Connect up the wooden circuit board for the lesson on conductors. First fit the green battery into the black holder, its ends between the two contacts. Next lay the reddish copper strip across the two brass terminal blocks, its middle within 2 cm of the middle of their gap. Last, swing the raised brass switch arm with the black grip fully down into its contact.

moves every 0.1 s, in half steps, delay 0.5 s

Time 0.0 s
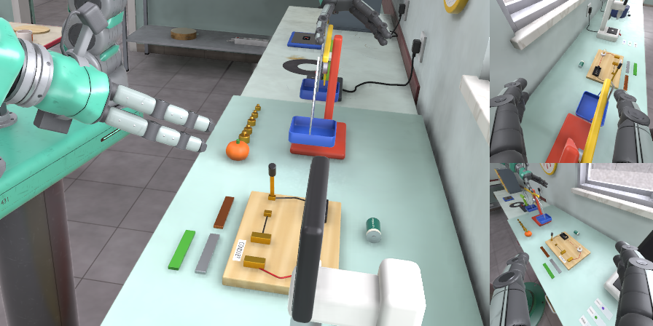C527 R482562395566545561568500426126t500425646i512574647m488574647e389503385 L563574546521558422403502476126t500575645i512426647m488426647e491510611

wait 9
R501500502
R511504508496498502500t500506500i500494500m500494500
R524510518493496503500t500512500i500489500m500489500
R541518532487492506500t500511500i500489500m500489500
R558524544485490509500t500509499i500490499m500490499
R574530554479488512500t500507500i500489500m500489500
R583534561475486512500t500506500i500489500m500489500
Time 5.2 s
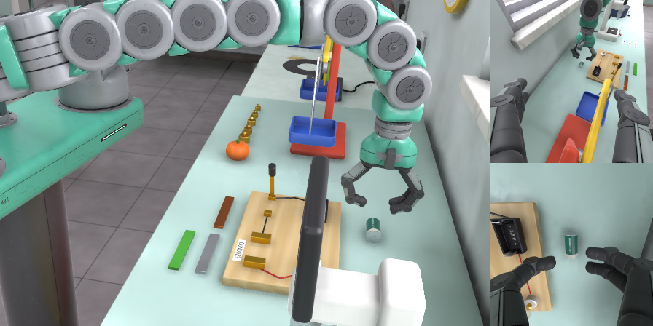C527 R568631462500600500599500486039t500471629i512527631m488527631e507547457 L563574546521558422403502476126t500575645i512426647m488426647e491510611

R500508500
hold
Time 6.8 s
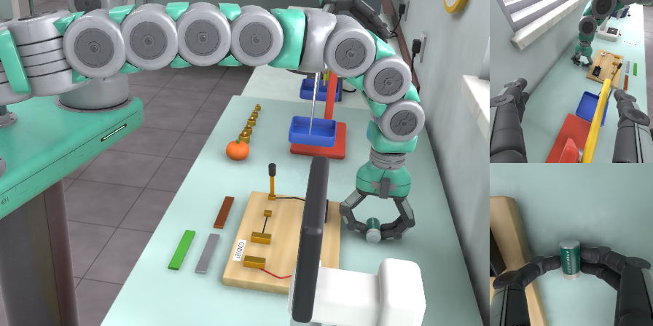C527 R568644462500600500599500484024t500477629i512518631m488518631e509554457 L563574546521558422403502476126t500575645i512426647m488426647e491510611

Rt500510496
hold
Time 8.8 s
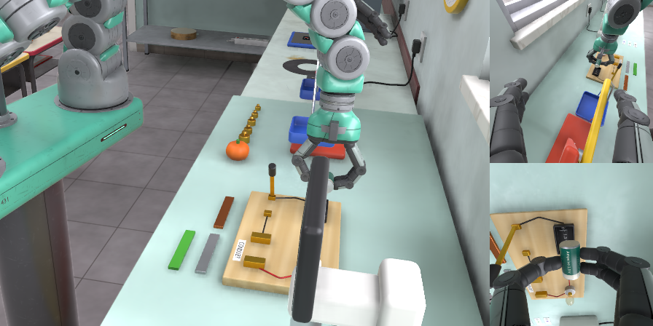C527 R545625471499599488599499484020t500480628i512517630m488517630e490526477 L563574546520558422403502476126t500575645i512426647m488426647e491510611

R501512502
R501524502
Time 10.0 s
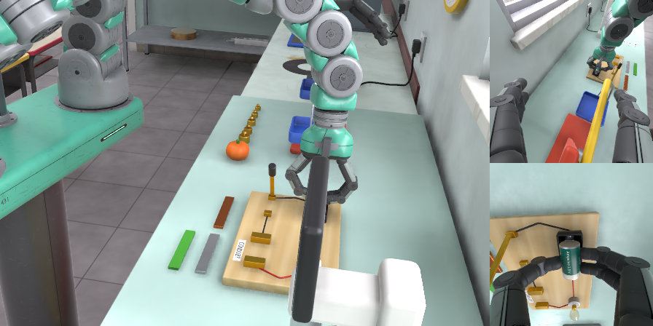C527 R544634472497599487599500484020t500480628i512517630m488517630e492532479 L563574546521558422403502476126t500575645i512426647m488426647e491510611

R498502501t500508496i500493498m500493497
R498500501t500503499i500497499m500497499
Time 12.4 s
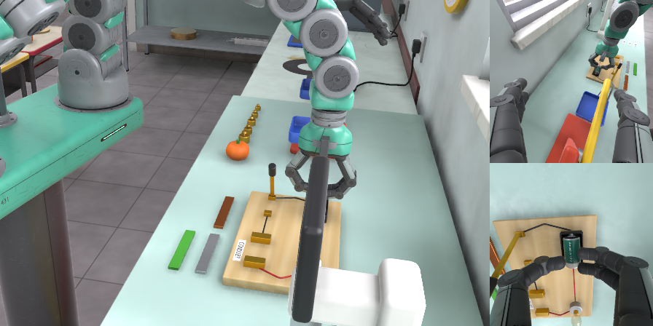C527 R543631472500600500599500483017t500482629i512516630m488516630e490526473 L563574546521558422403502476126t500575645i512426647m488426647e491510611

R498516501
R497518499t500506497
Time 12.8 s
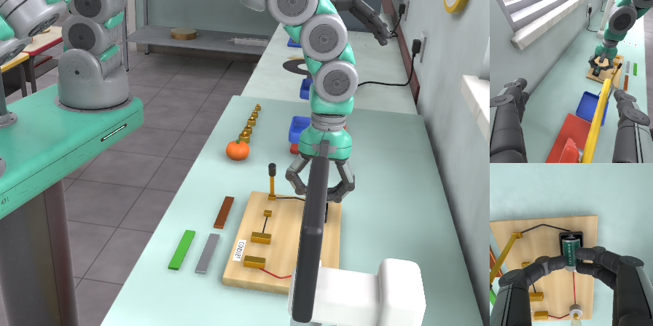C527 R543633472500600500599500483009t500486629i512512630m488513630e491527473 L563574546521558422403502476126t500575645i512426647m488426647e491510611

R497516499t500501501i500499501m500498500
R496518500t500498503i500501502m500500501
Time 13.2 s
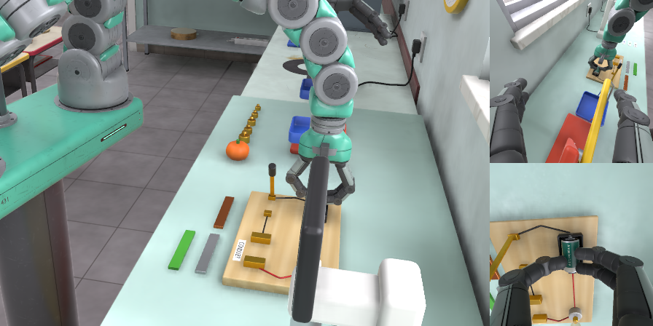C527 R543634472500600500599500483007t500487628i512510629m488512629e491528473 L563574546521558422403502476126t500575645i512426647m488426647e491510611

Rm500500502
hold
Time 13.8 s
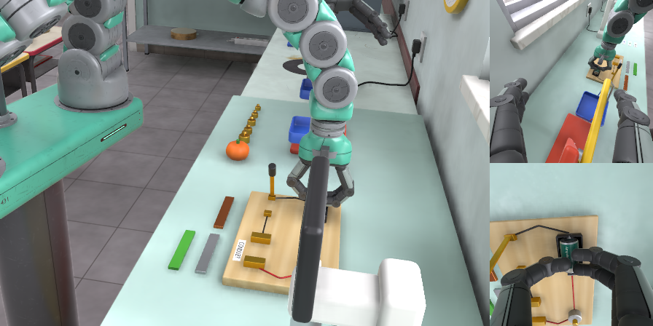C527 R544635472501600500599499483001t500491625i512508627m488509627e491529473 L563574546521558422403502476126t500575645i512426647m488426647e491510611

R467464458t500469515i500532515m500531515
R446464437m500522508
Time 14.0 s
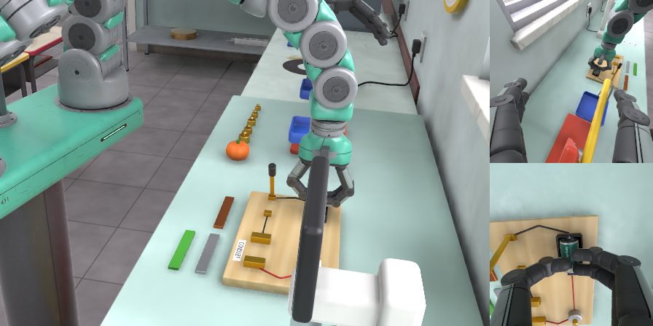C527 R544635472501600500599499483001t500491625i512508627m488509628e491529473 L563574546521558422403502476126t500575645i512426647m488426647e491510611

R426472431i500512503
R407484451
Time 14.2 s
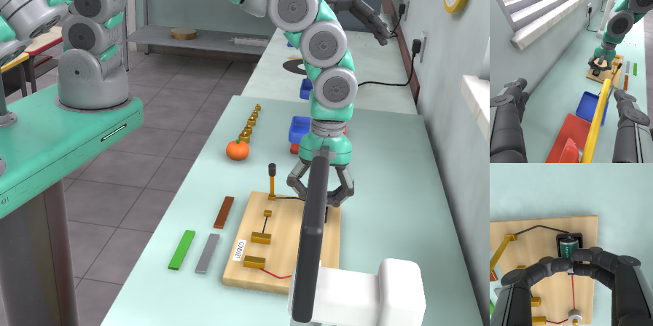C527 R544635472501600500599499483001t500491625i512508628m488509628e491528473 L563574546521558422403502476126t500575645i512426647m488426647e491510611

R392490477
R383498504499498503500t500499500
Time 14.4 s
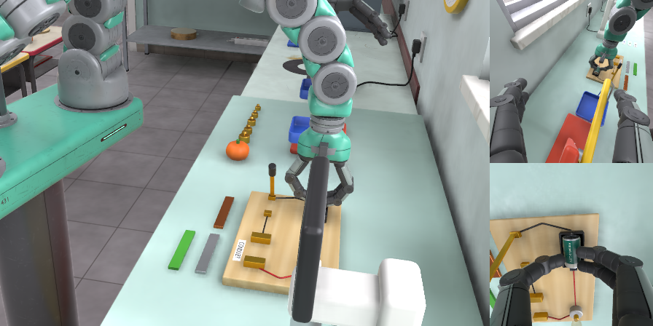C527 R542632471500600500599500483026t500478638i512519637m488521638e490526472 L563574546521558422403502476126t500575645i512426647m488426647e491510611

R387500522t500499500
R397506544
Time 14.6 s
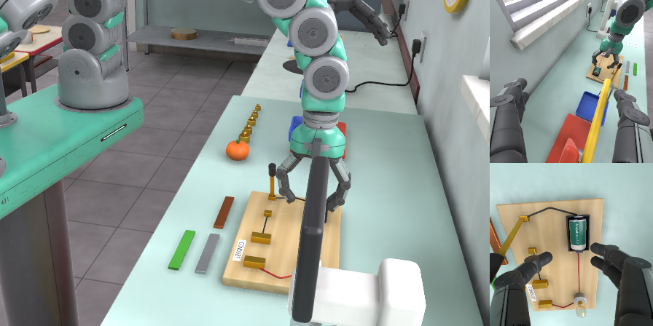C527 R535628462501600500599499483065t500458645i512541646m488541646e483518467 L563574546521558421403502476126t500575645i512426647m488426647e491510611

R411510559
R437512564
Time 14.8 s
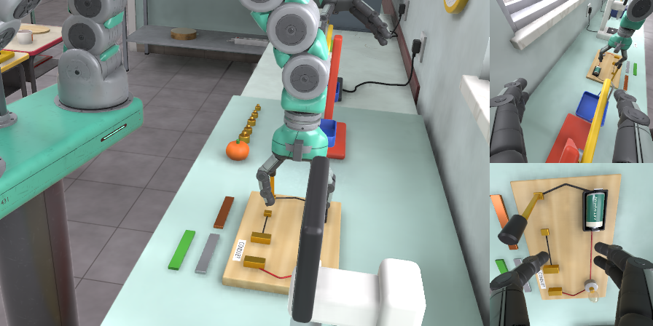C527 R528626458501600501599499483069t500457645i512543646m488543646e480516466 L563574546520558421403502476126t500575645i512426647m488426647e491510611

R459512559
R475510545
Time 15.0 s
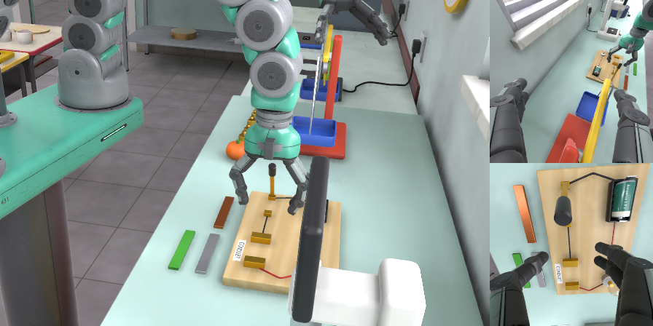C527 R516626458501600500599499483070t500456645i512543646m488543646e472511468 L563574546520558421403502476126t500575645i512426647m488426647e491510611

R483508530
R491506518
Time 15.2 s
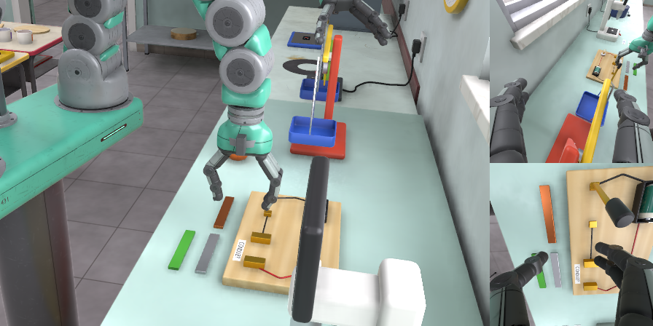C527 R503627464501600500599499484070t500456645i512543646m488543646e462507474 L563574546520558421403502476126t500575645i512426647m488426647e491510611

R494504511
hold
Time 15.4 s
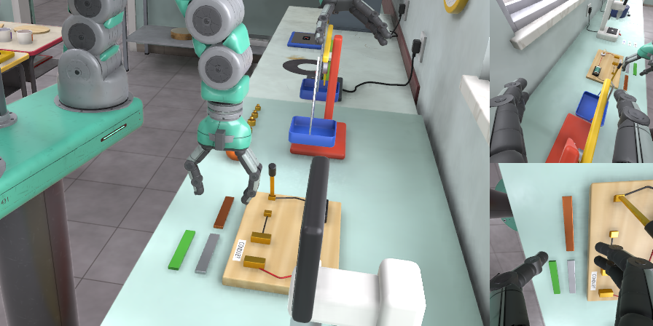C527 R498628469501600500599499484070t500456645i512543646m488543646e460507477 L563574546520558422403502476126t500575645i512426647m488426647e491510611

R499500503
hold
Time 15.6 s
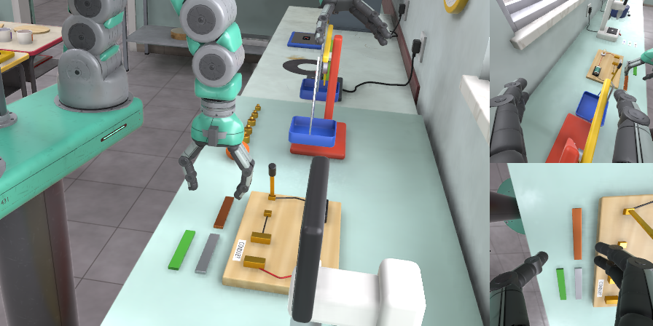C527 R495629474500600500599499484070t500456645i512543646m488543646e459507482 L563574546521558422403502476126t500575645i512426647m488426647e491510611

hold
hold
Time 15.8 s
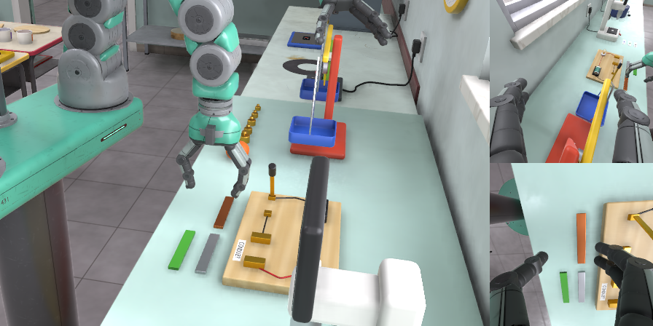C527 R494629476500600500599500484070t500456645i512543646m488543646e458508483 L563574546521558422403502476126t500575645i512426647m488426647e491510611

R502512499
R502524499
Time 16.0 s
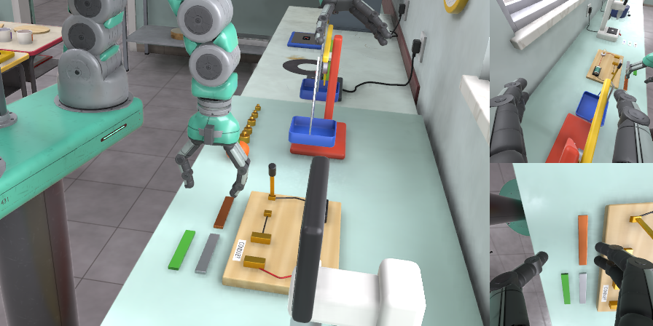C527 R494630477500600500599500484070t500456645i512543646m488543646e458508483 L563574546521558422403502476126t500575645i512426647m488426647e491510611

R501536502
R501542502
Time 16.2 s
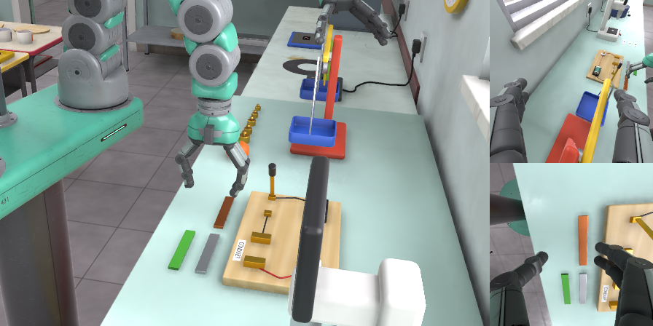C527 R494630477500600500599500484070t500456645i512543646m488543646e458508483 L563574546521558422403502476126t500575645i512426647m488426647e491510611

R501540502
R500532500
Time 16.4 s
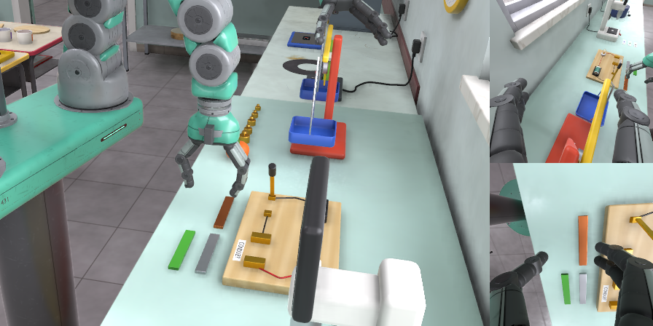C527 R494630477500600500599500484070t500456645i512543646m488543646e458508483 L563574546521558422403502476126t500575645i512426647m488426647e491510611

R490520502
R479510503
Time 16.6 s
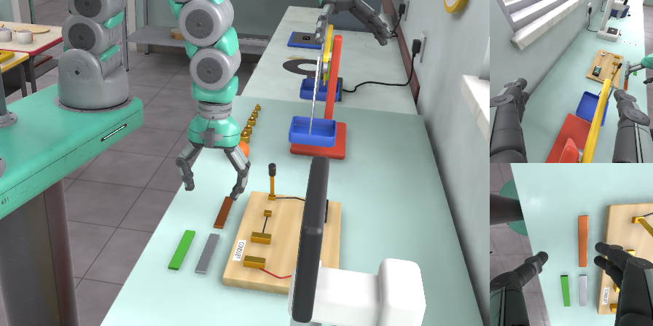C527 R494632477500600500599500484070t500456645i512543646m488543646e460509483 L563574546521558422403502476126t500575645i512426647m488426647e491510611

R476502505
R478500504
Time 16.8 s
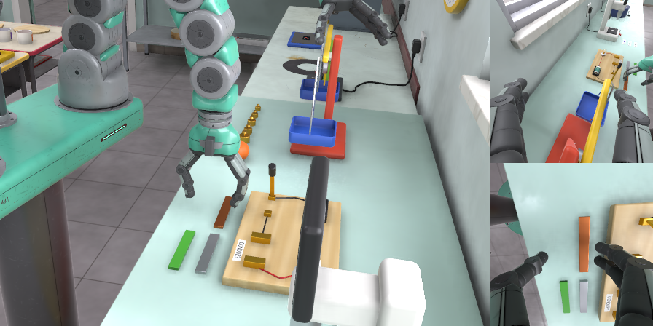C527 R494636477500600500599500484070t500456645i512543646m488543646e462512483 L563574546521558422403502476126t500575645i512426647m488426647e491510611

R483500501
R489500501
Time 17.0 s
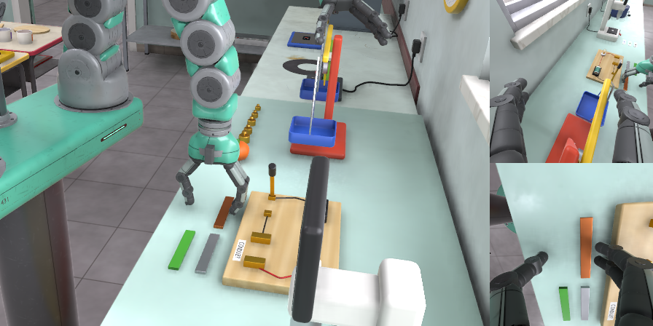C527 R494640477500600500599500484070t500456645i512543646m488543646e464515483 L563574546521558422403502476126t500575645i512426647m488426647e491510611

R494500501
hold
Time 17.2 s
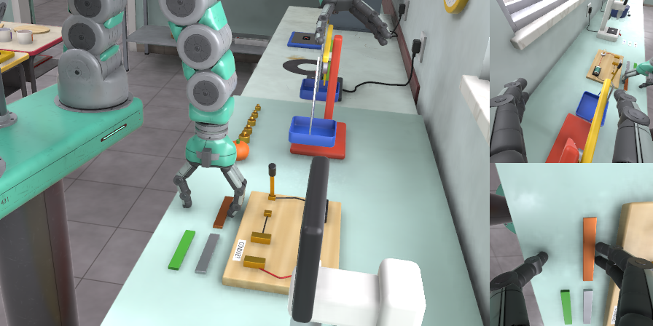C527 R492641477500600500599500484071t500456645i512544646m488544646e463515483 L563574546521558422403502476126t500575645i512426647m488426647e491510611

hold
hold
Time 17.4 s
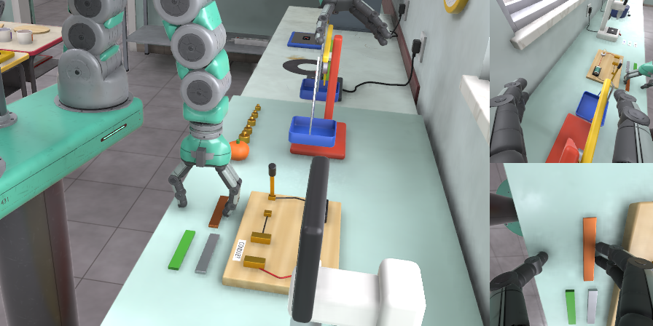C527 R490641478500600500599500484071t500456645i512544646m488544646e462514483 L563574546521558422403502476126t500575645i512426647m488426647e491510611

R504498500t500505493i500494492m500494492
R508494498t500509488i500489485m500489485
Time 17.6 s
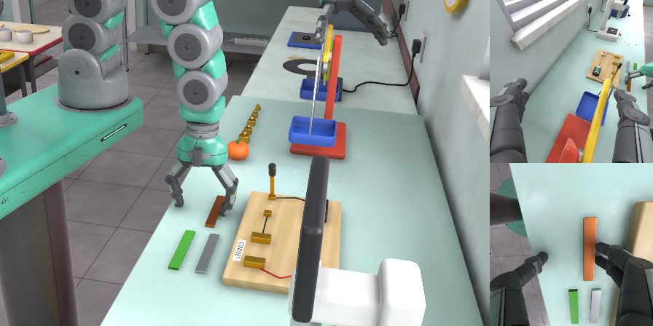C527 R488641478500600500599500484071t500456645i512544646m488544646e461514483 L563574546521558422403502476126t500575645i512426647m488426647e491510611

R510492498t500511486i500489486m500489486
R508492498t500509491i500490492m500490492
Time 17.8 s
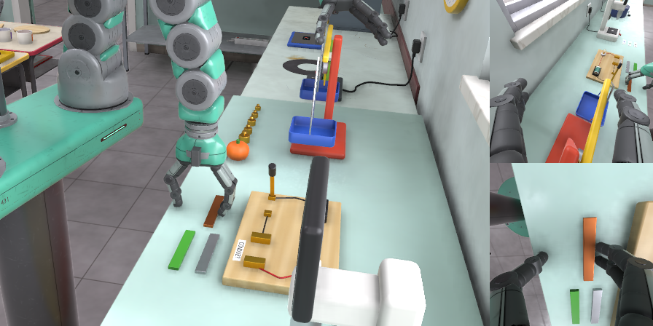C527 R488641478500600500599500484071t500456645i512544646m488544646e461514483 L563574546521558422403502476126t500575645i512426647m488426647e491510611

R508496498t500506495i500490497m500490497
R508498498i500494499m500494499
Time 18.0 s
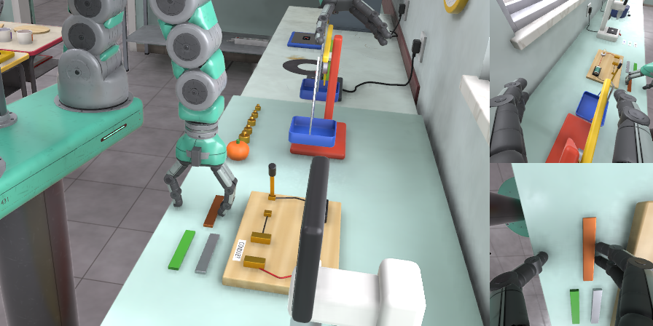C527 R488641478500600500599500484070t500456645i512543646m488543646e461514483 L563574546521558422403502476126t500575645i512426647m488426647e491510611

R510500498t500503500i500495500m500495500
R510500498t500505500
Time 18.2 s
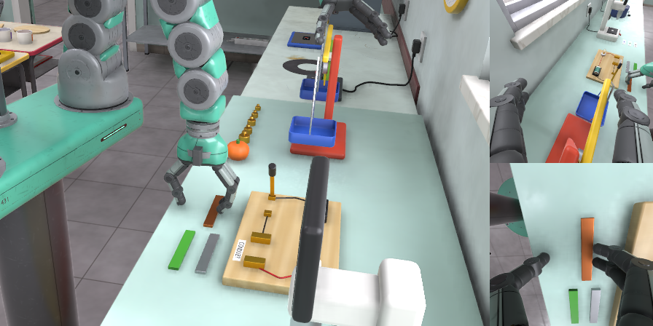C527 R489640478500600500599500484058t500461639i512536639m488536639e461514483 L563574546521558422403502476126t500575645i512426647m488426647e491510611

R510504498t500507500i500499500m500499500
R510508498t500511497i500496498m500496498
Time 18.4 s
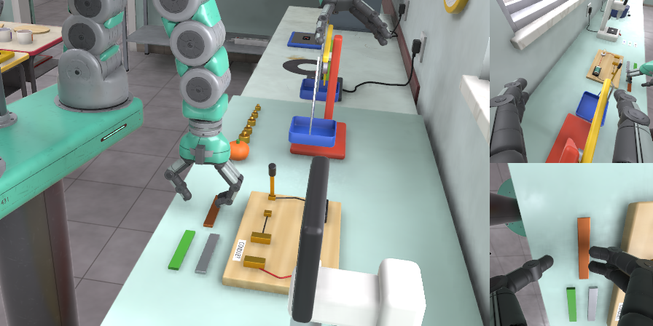C527 R490639477500600500599500484043t500469630i512529631m488529631e462513483 L563574546521558422403502476126t500575645i512426647m488426647e491510611

R510510498t500502500i500499500m500499500
R510510498t500502499i500495499m500495499
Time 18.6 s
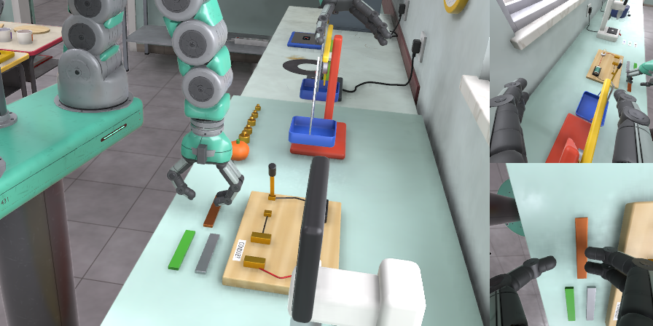C527 R491639477500600500599500484037t500471629i512525630m488525630e462514483 L563574546521558422403502476126t500575645i512426647m488426647e491510611

R510510498t500496501i500501501m500501501
R510510498
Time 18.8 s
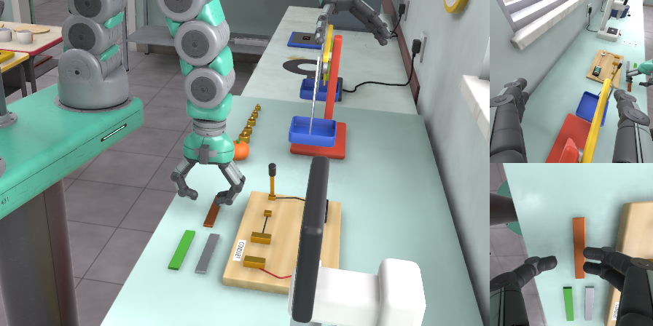C527 R492639477500600500599500484033t500473629i512523631m488523631e463514483 L563574546521558422403502476126t500575645i512426647m488426647e491510611

R506510499
R503512501
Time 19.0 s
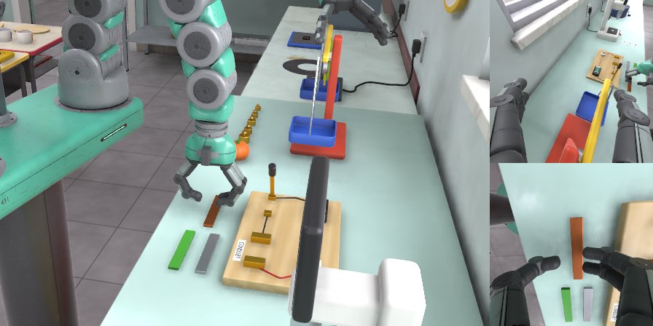C527 R493640477500600500599500484026t500478629i512522630m488522630e464515482 L563574546521558422403502476126t500575645i512426647m488426647e491510611

R500512500
R498512501
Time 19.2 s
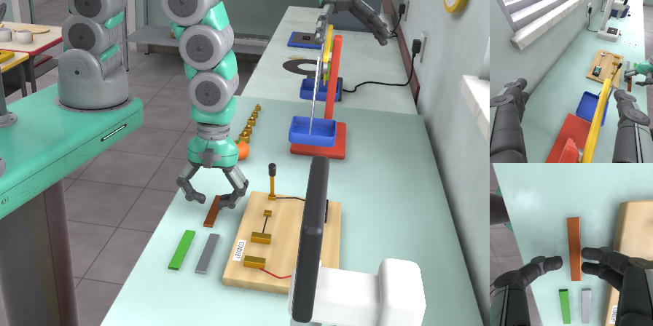C527 R494641476500600500599500484023t500480628i512520630m488520630e465516482 L563574546521558422403502476126t500575645i512426647m488426647e491510611

R498510501
R500510500
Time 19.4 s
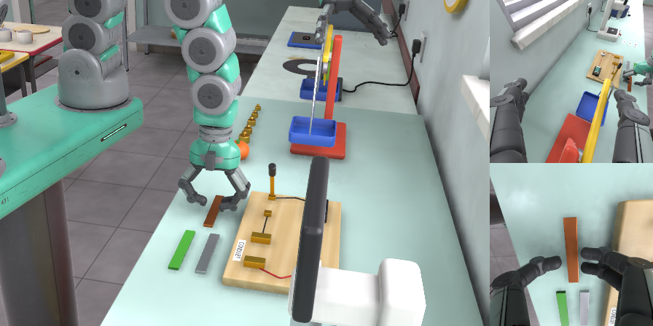C527 R495642476500600500599500484026t500478629i512521630m488521630e466516482 L563574546521558422403502476126t500575645i512426647m488426647e491510611

hold
hold
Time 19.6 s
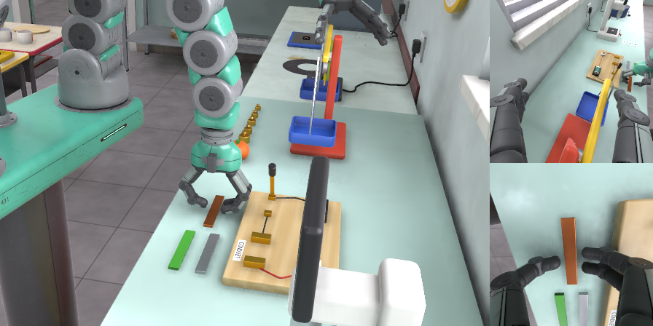C527 R495643476500600500599500484028t500477629i512522630m488521631e467517482 L563574546521558422403502476126t500575645i512426647m488426647e491510611

R500504500t500504501i500498501m500498501
R500502500t500506501i500496501m500496501
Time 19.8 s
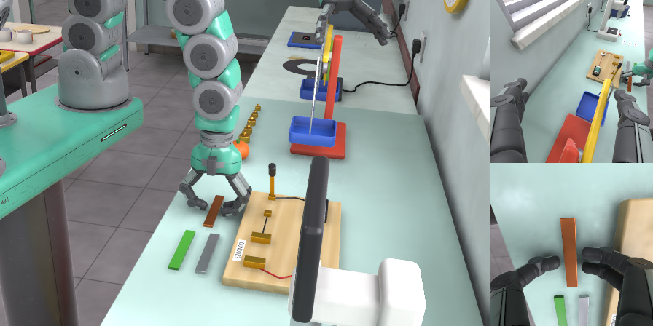C527 R495645476500600500599500484028t500477629i512522631m488522631e467518482 L563574546521558422403502476126t500575645i512426647m488426647e491510611

hold
Rt500504500i500495500m500495500
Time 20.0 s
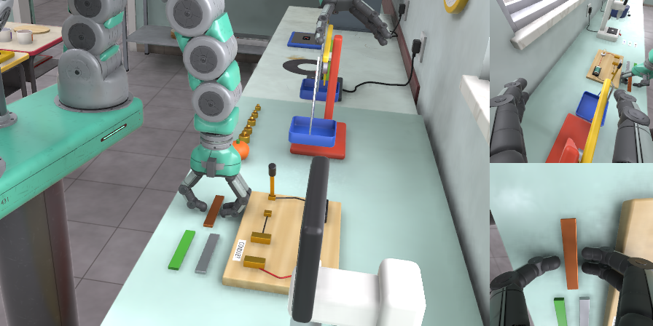C527 R495645476500600500599500484028t500477629i512521630m488521630e468519482 L563574546521558422403502476126t500575645i512426647m488426647e491510611

Ri500495500m500495500
Rt500502500i500495500m500495500
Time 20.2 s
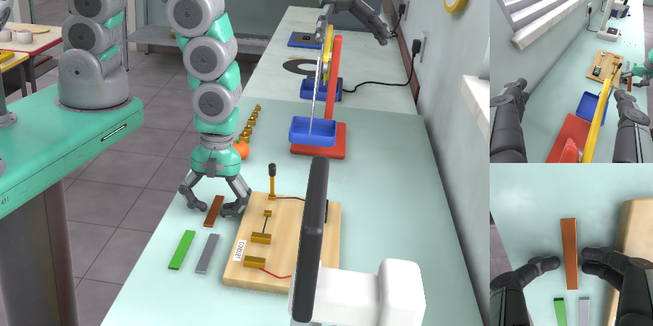C527 R495645476500600500599500484028t500476629i512521630m488521630e468519482 L563574546521558422403502476126t500575645i512426647m488426647e491510611

Rt500498500i500495500m500500501
Rt500502498i500498499m500498499
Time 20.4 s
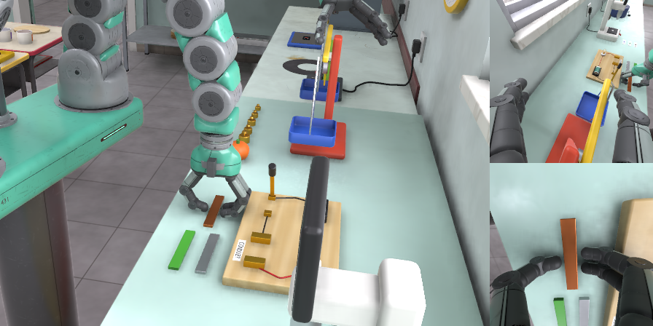C527 R495645476500600500599500484023t500480629i512520630m488520630e468519482 L563574546521558422403502476126t500575645i512426647m488426647e491510611

Rt500507496i500496497m500495497
Rt500511494i500494496m500492496
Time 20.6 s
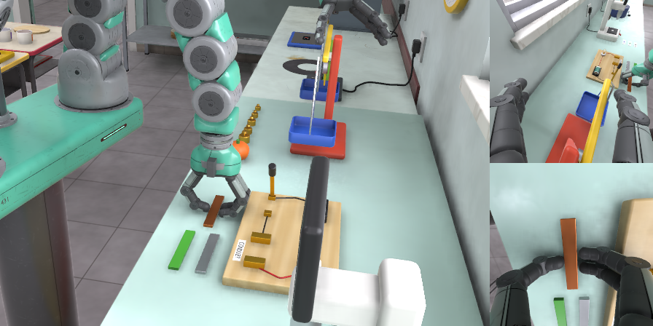C527 R495645476500600500599500484018t500482629i512517630m488517630e468519482 L563574546521558422403502476126t500575645i512426647m488426647e491510611

hold
R500492500t500510496i500492497m500491497
